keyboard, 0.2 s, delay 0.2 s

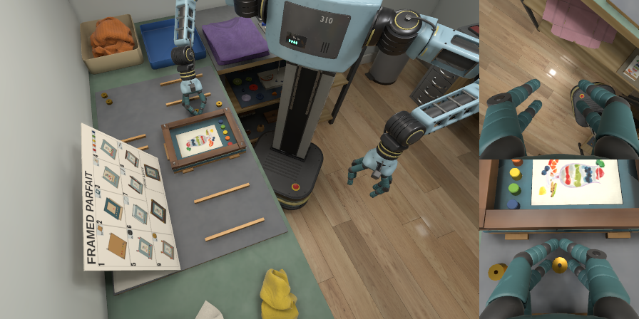R -181 822 771, 16 87 -47, -94 0 -33, 0, tips 18 -7 132, 19 7 132, -19 21 132, -19 -19 131. L 378 731 380, -14 97 -20, -82 0 57, 55, tips 19 35 131, 19 -35 131, -19 -35 131, -19 35 131. Base. Camera 1636, 0 84 54, 100 1 0

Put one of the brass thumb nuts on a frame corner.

R> a3 r20 s2 thumb 0 -4 1 index 0 6 2 middle 0 5 2 ring 0 -6 2
